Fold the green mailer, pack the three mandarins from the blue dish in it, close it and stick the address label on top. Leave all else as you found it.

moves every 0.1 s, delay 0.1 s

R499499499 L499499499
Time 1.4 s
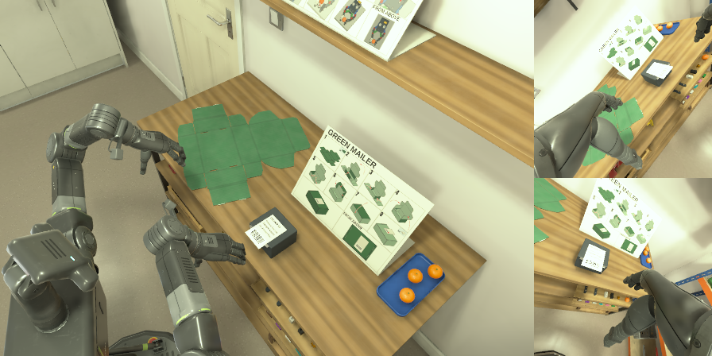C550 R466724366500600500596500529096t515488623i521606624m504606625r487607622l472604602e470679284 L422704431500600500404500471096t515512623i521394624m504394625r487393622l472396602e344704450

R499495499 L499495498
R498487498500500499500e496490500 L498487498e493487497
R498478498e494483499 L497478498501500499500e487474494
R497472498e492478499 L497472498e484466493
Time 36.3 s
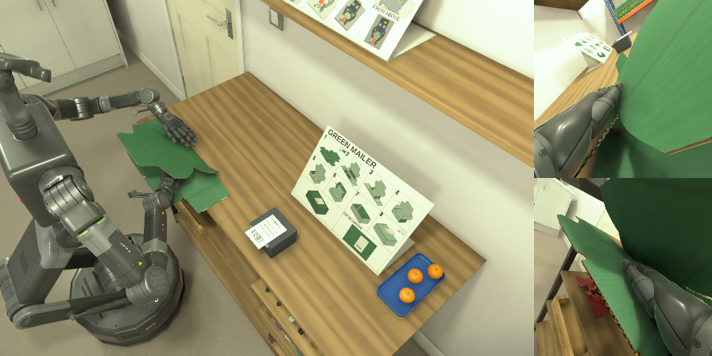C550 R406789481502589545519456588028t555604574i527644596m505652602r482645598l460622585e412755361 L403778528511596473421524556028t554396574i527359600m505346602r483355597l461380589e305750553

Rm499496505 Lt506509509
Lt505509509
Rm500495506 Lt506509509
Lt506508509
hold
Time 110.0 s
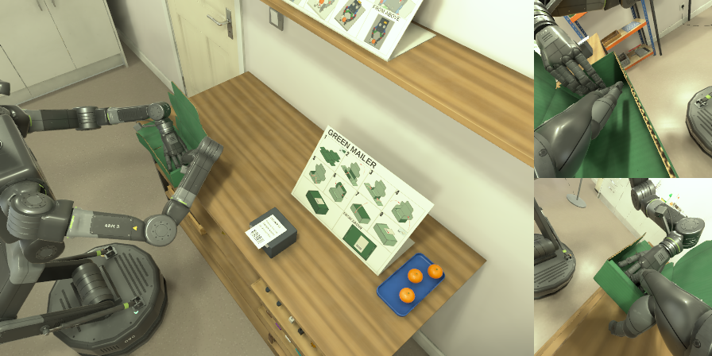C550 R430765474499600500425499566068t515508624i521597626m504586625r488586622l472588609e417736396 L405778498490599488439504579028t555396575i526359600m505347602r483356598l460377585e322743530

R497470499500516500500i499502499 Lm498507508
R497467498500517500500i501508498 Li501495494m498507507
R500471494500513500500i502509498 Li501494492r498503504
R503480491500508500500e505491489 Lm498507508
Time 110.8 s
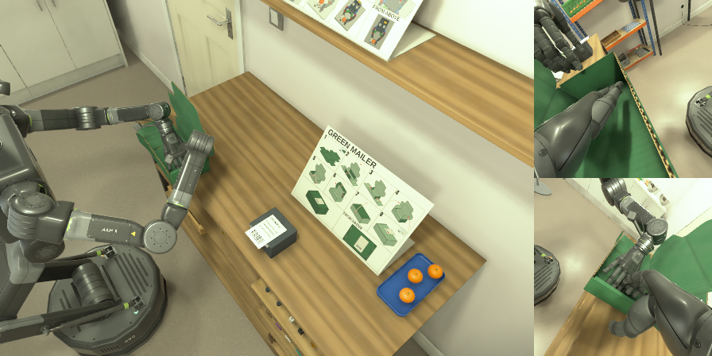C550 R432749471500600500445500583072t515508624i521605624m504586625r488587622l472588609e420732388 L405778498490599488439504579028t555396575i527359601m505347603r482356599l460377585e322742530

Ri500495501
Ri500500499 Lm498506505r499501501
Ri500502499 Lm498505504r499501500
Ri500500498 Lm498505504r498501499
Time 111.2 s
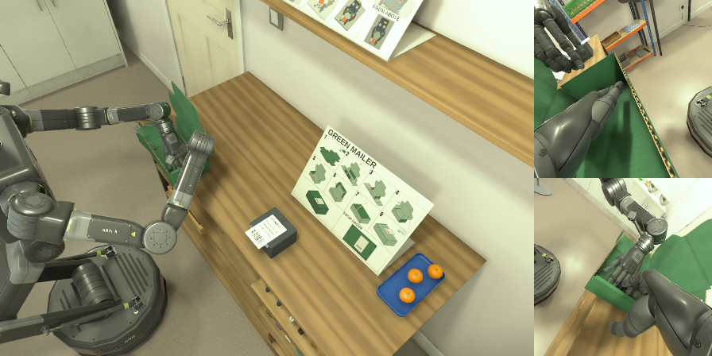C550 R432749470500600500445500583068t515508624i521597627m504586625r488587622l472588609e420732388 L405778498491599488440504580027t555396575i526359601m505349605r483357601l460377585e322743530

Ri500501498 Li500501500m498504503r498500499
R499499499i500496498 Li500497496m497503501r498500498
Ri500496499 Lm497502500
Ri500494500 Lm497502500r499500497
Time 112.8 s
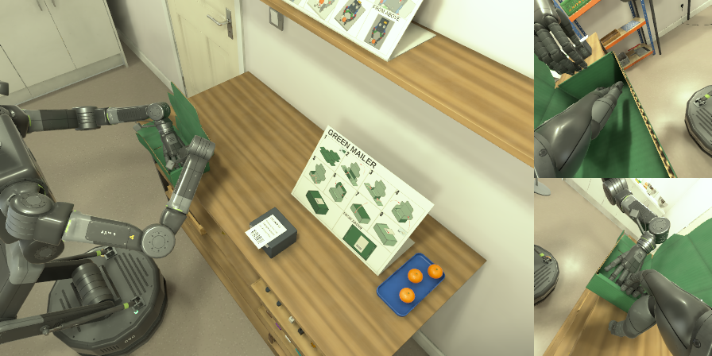C550 R431752470500600503445497583061t515508624i521585625m504584624r488587622l472588609e419734386 L405779498490599489439503579028t555396575i527360602m503346600r481354596l460377585e322742530

R500518501i501501501 Li500495493r501504504
R499518501495500499500i501502501m499503503 Li500497495m500507507r501504505
R499517502m499504503 Li500501500r501503504
R499517502i501504501m499505503 Lr501504505
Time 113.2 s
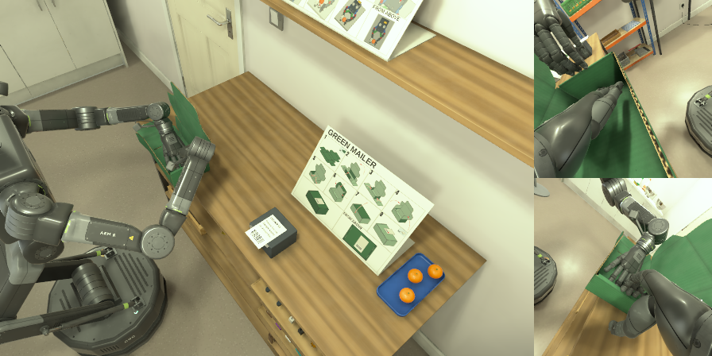C550 R431752470499600505445495583059t515508624i521583625m504583624r488587622l472588609e419735386 L405778498490599488439503579029t555396575i526358600m503346601r481355597l460377585e322742530

R499517502m499507503 Li501497496r501504504
Ri501506500m499509503 Lm500507507
Ri501507500m499510503 Li501495493
Ri501508500m499511503 Li500497495r501503504
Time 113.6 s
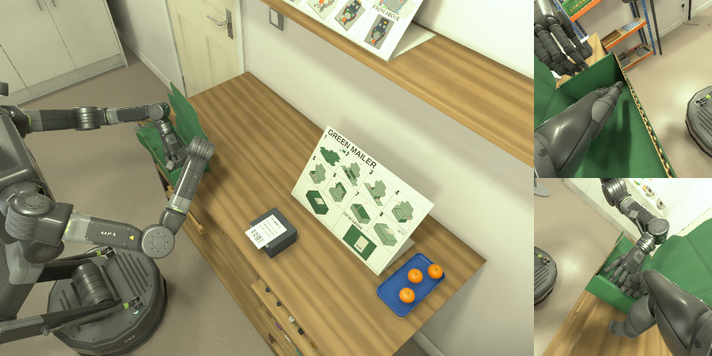C550 R431752470499600504445496583057t515508624i521581626m504581624r488587622l472588609e419735386 L405778498490599488439503579028t555396575i527360601m504347601r482356597l460377585e322742530

Ri501509500m499512504 Lm500507508r501504504
Ri501509500m499512504 Li500501500r501503504
Ri501510500m499513504
Ri501510500m498514504 Li500501500
Ri501510500m498515504 Li500495494m501507507
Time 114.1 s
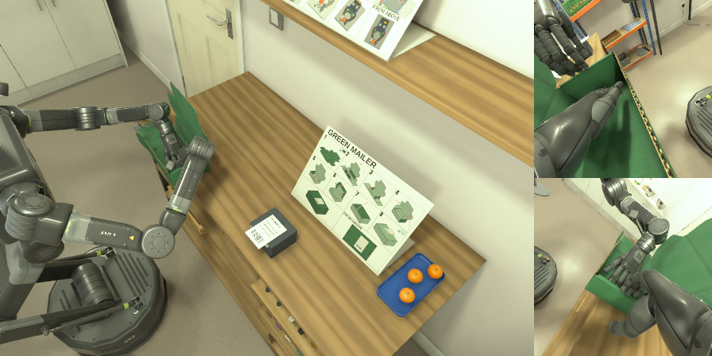C550 R431752470499600505445496583061t515508624i521588626m504581624r488587622l472588609e419735386 L405778498490599488439503579027t555396575i526362603m504347602r482355598l460377585e322743530

R499517501i500498500m498517504 Li501494493r501503503
Ri499494500m498518504 Li501494492
Rm498519504 Li500497495
Rm498520504 L498505501i500501500r501503503
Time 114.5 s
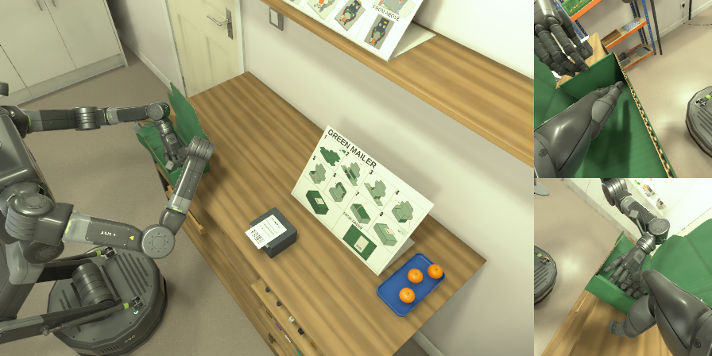C550 R431752471500600505445496583060t515508624i521588625m504581624r488587622l472588609e419735386 L405778498490599488439503579028t555396575i527358599m504347602r482355598l460377585e322742530

L497501502
Ri500499500m498521504 L495495505i500501500
L493487509i500496494
Rm498521503 L489478515m501505506r501500501
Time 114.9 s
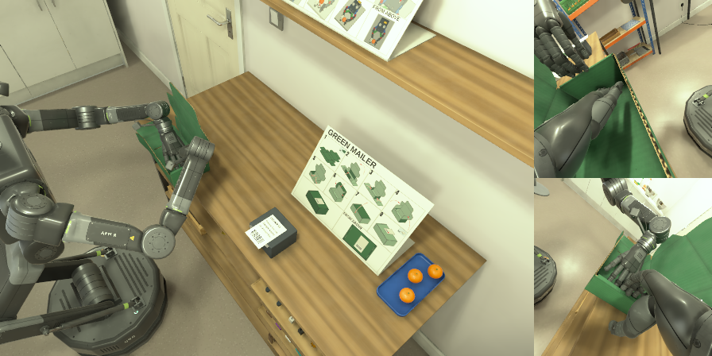C550 R431752470499600505445496583060t515508624i521586625m504582624r488587622l472588609e419735386 L403776499488599490439500579024t555396575i526362603m505351607r483358600l460377585e322741531

Rm498522503 L486471522501500501500m500500501r500498498
L481468530i501496495m500495495r499498497
Rm497522503 L477468535500498499500m500495494
L474471536500497498500
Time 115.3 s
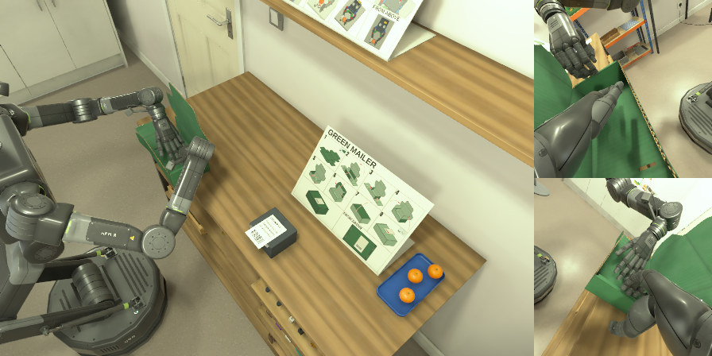C550 R431752470499600505445496583061t515508624i521586625m504582624r488587622l472588609e419735386 L396763509488599491438500579027t555396575i526359600m505349605r483356598l460377585e316737538

Rm497522503 L472474538500494496500i500501500m499498497
Ri500498500 L471479538499492494500i500497496
Rm497523503 L471483539499491493500i500497496
L472487541500491493500
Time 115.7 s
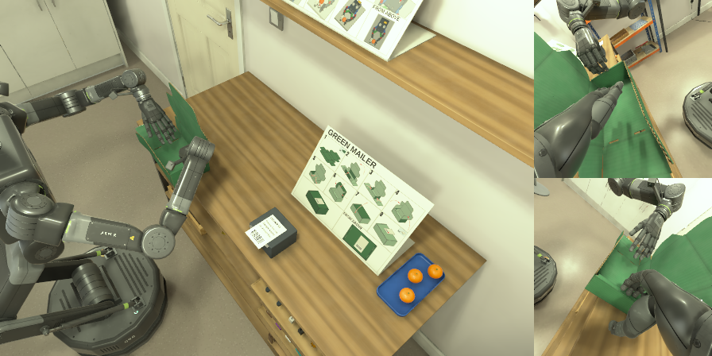C550 R431752470499600505445496583060t515508624i521586625m504582624r488587622l472588609e419735386 L386755522496599490432505573027t555396575i526360602m504347602r482356597l460377585e304735545

R499517502 L474491543500491494500
R499515502 L478496544499491495500
R499512502m497524502 L480500546499491495500
R499506502 L483504547499491496500
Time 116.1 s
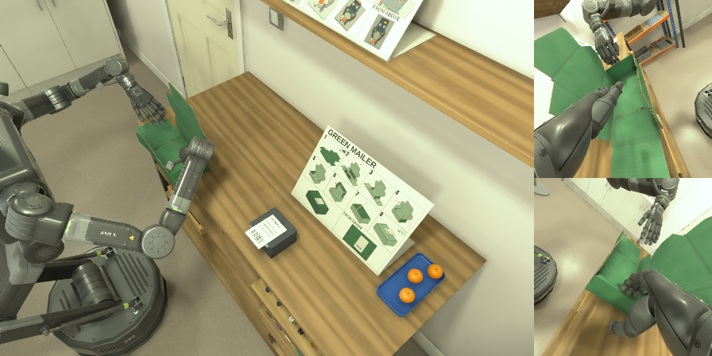C550 R431752470500600504445496583060t515508624i521586625m504582624r488587622l472588609e419735386 L376751539506599490424511564028t555396575i526360601m504347602r482356597l460377585e288734549

R499499502 L485507547499491496500e478495504
R498492503 L491510544498492497500
R497485504498501499500m502490500 L498513540497492499500
R493484510499503499500m503482500 L508517535496493501500
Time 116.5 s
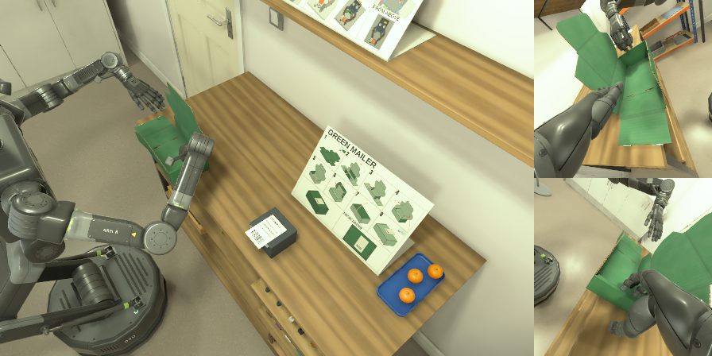C550 R431750472500600501445499583071t515508624i521584625m501605626r488587622l472588609e419734388 L371755559513598488417517554028t555396575i526360601m504347602r482356597l460377585e279733550

R487489519499507500500i500501500m502483499 L517522532495494503500
R482496529500509500500m501491499 L525526528494495504500
R480505534500510500500 L529529520495495504500
R481517532500508500500 L531528505497497503500
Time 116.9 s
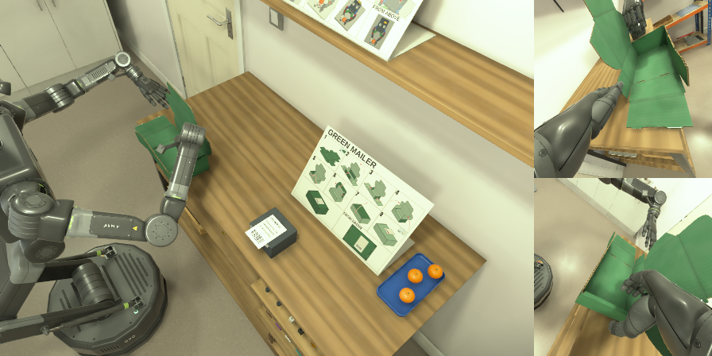C550 R425747481500600500453500588062t515508624i521585625m504586625r488587622l472588609e420732394 L378764571510598481413518545028t555396575i526360601m504347602r482356597l460377585e291733550

R483529525500506500500 L531525485499498502500
R486537518 L528518472
R489542512 L521511469501500500500
R492553509t502510501 L515506478
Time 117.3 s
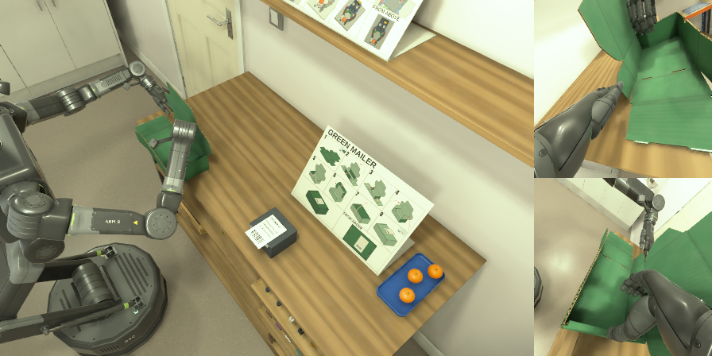C550 R419753491503600497460504592074t510496623i521585625m504586625r488587622l472588609e417735403 L390773563508597479411517543028t555396575i526359601m504347602r482356597l460377585e304735545

R504501502501500501500t506511501i500505500m500504500r500504500l501502500 L499501507
Rt506512501 Li501497496
R501500502t505512501
Rt503509501i500501500l500502499 L499498497500500500500i500501500
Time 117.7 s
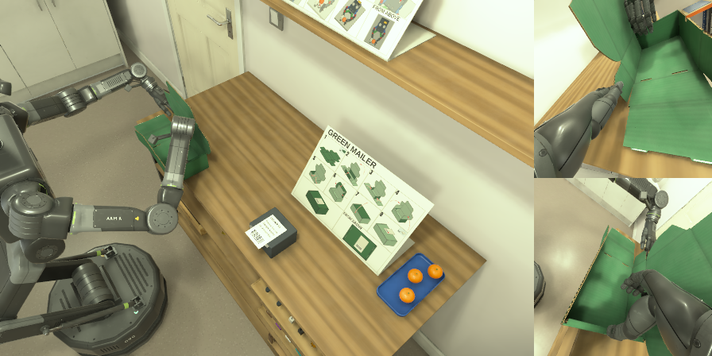C550 R420753492503600496460505592074t516501624i521590625m504589625r488590622l473590609e417734404 L390774566508597479411517543028t555396575i526359601m504347602r482356597l460377585e303735545

Rt502511501 L499497497i500497496
Rt501509501i500497500m500497500r500497500l500498500
R499500499502500501500t501507501i500498500m500499500r500496500l500497501
R498497500t501517500i500493500m500496500
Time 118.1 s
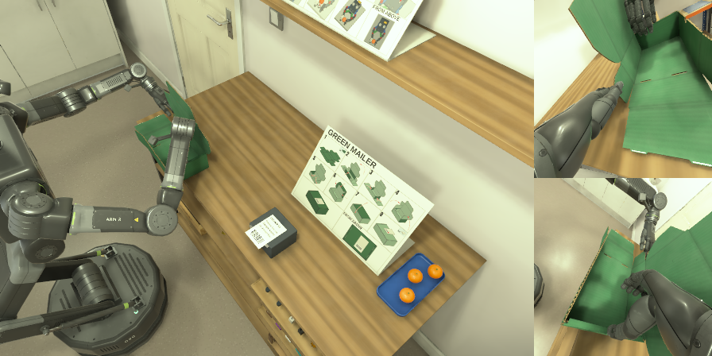C550 R420752492503600497460504592071t514502624i521589625m504588625r488589622l473590608e417734403 L390773565508597479411517542028t555396575i526360601m504347602r482356597l460377585e303735545

R496493503503500501500t502529498i500488500m500494500
R494494507503499502500t502533495i500484499m500491499 Li500501500
R490505513504499503500t500492500i500503500m499500500 Li501497496
R489519516504499503500m500503500
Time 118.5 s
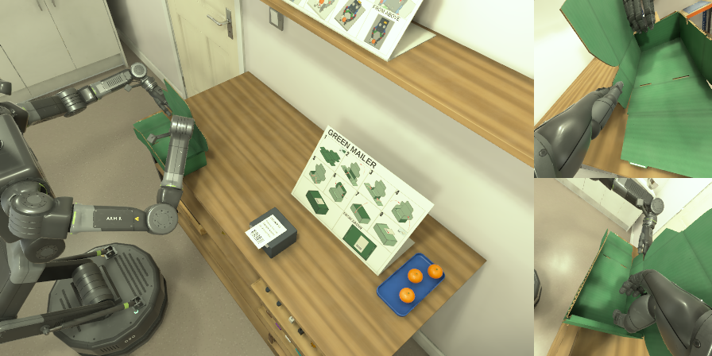C550 R418751494501600500459501591031t516532622i521575625m504581625r488587622l473588609e417734404 L390774565508597479411517542027t555396575i526361602m504347602r482356597l460377585e303735545

R491534511
R497540504
R499537499 Li500497496
R500528498 Li500501500
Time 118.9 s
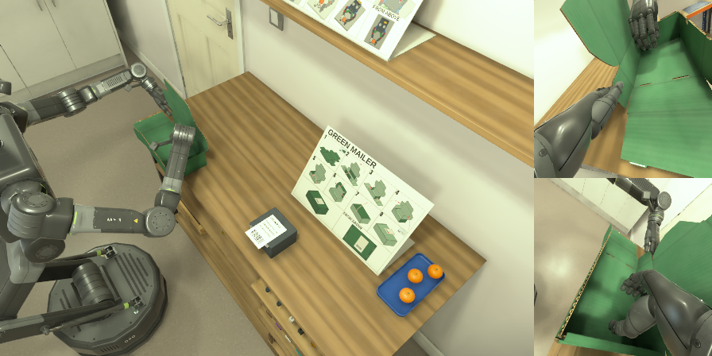C550 R415765499499600502459497591061t515509624i521585625m504585625r488587622l473588609e413740405 L390774566508597479411517542028t555396575i527359600m504347602r482356597l460377585e303735545

R500520498 Li500497496
R500516499 L498498501i500497496
R499513498 L496496510
R498517497t499500500 L493494516
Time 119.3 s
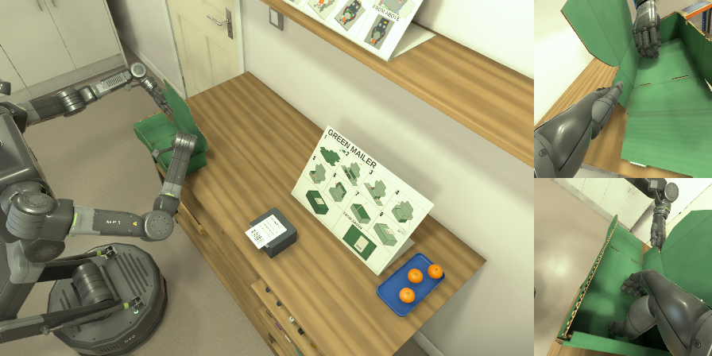C550 R415771499499600503459497591063t516507624i521585625m504585625r488586622l473588609e411744404 L390773566508597479411517543028t555396575i526360601m504347602r482356597l460377585e303735545

R498518496 L492498511
R497517494t500502501 L492503500500499501500
R496517493t501503501 L500505488
R496517493 L508503482
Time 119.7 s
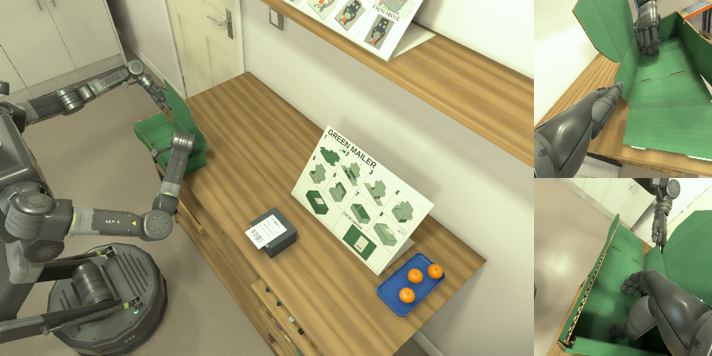C550 R414771499501600502459499591064t512507624i521586625m504585625r488586622l473588609e411744405 L386773569508597479411516542028t555396575i526360601m504347602r482356597l460377585e303734546

Rt504503501 L509501486
Rt506503502 Li501497495
Rt507503502 L501499499i501496495
Rt508502502i501499500 Li501496494
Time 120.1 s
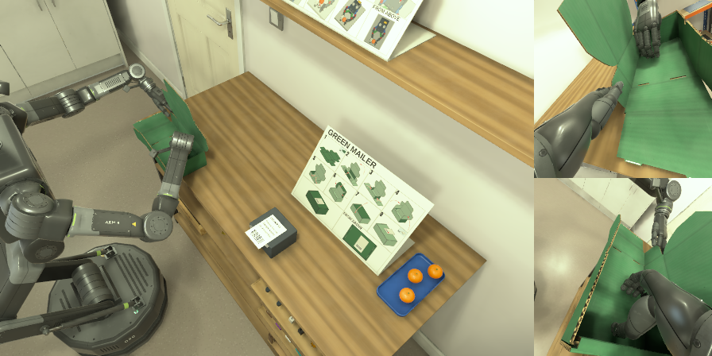C550 R414771498501600502459499591063t510508624i521586625m504585625r488586622l473588609e411744404 L389774565508597479410516542028t555396575i526359600m504347602r482356597l460377585e302736545

Rt509502501
Rt510503501 Li500500499
Rt506503500i500498500m500499500
Rt505508500i499495500m500498500 L502499499i500499498
Rt505507500 L503499499
